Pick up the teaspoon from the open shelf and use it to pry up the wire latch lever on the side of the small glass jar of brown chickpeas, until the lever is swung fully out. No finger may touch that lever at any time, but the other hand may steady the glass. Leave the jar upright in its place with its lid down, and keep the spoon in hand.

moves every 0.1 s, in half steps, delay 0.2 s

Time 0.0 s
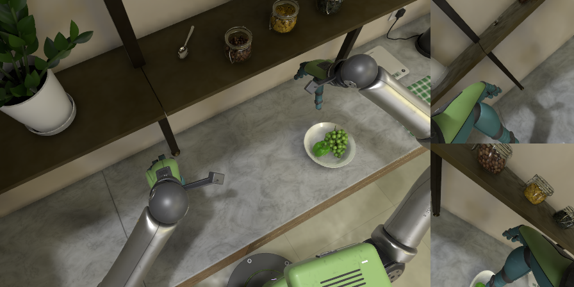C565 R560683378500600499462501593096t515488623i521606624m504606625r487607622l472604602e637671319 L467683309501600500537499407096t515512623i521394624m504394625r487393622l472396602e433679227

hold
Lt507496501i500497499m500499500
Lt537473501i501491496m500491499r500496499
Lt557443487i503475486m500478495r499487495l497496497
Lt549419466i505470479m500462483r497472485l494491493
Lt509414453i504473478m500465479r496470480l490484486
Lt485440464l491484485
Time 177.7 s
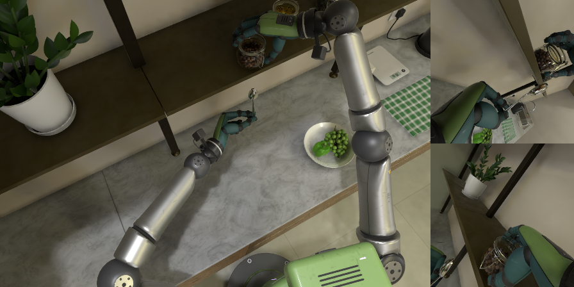C565 R518651389454589508415454527082t515498624i521593625m504597625r488596621l472597606e594679333 L518691362596499528527477407000t515460624i523449626m506448623r490457556l478458551e438682252

Rm500495500l500496502
Rm500495500l500490502
Rt500504501i500499500m499500500r500499500l500497501
Rt500511501i500496501m500499500r500498500l500501500
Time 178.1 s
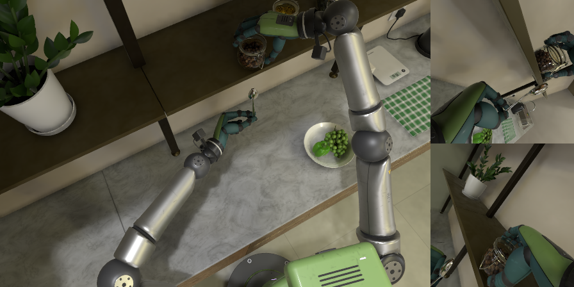C565 R518651389454589508415454527080t515498624i521595625m504591625r488594621l472592608e594679333 L518691362596499528527477407000t515460624i523449626m506448623r490457556l478458551e438682252

Rt500518501i500492501m500497500r500497500
Rt500520501i500491501m500494500r500496501
hold
Rm500493499l500499500
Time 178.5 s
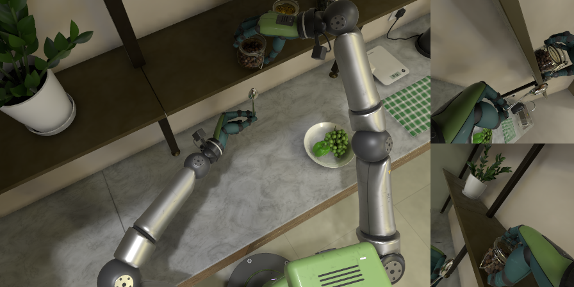C565 R518651389454589508415454527076t516501624i521592626m504592625r488593621l472591609e594679333 L518691362596499528527477407000t515460624i523449626m506448623r490457556l478458551e438682252

R500500498500502500500t499518500r500497500
R499498496500506500500
R499496494500512500500m501494500
R498496489500518500500
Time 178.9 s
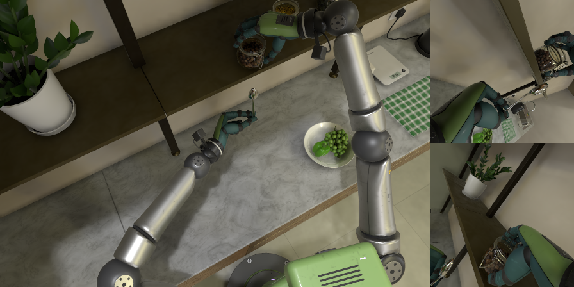C565 R518651389455589508416455528075t516501625i521592626m503591625r488593622l472589609e596679333 L518691362596499528527477407000t515460624i523449626m506448623r490457556l478458551e438682252

R497496485500524500500
R498496483500528500500e544494498
R496496481500530502500
R496498481500528502500
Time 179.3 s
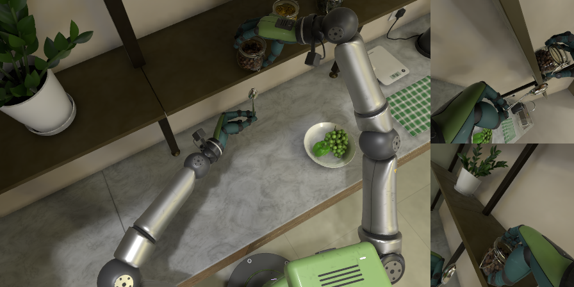C565 R518651387457589515421455541075t516501625i521591626m504591625r488593622l472589609e604680334 L518691362596500528527477407000t515460624i523449626m506448623r490457556l478458551e438682252

R498500483500526500500
R499502487500522500500
R498502491500514500500
R497504495500508500500
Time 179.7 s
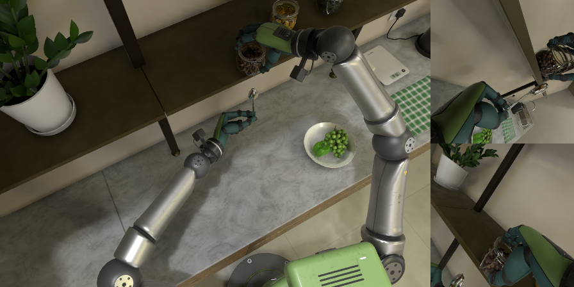C565 R517651383461589523431455557075t515501625i521591626m504591625r488593622l472589609e609677333 L518691362596499528527477407000t515460624i523449626m506448623r490457556l478458551e438682252

hold
hold
hold
Rt500509500i500496500m500497500r500498500
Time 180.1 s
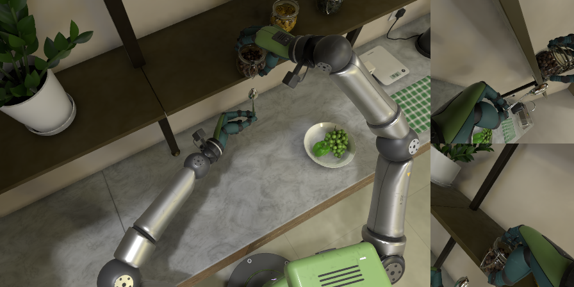C565 R517651382462589526434455560075t515501625i521591626m504591625r488593622l472589609e609677332 L518691362596499528527477407000t515460624i523449626m506448623r490457556l478458551e438682252

Rt499500500i500499500m500499500r500499500
Rt500499500i500501500m500501500r500501500l500501500
R500502500t500499500i500502500m500502500r500502500
Rt500499500i500502500m500503500r500503500l500502499
Rt500498500i500503500m500503500r500503500l500503499
Rt500492499i500506500m500510500r500508500l500510495
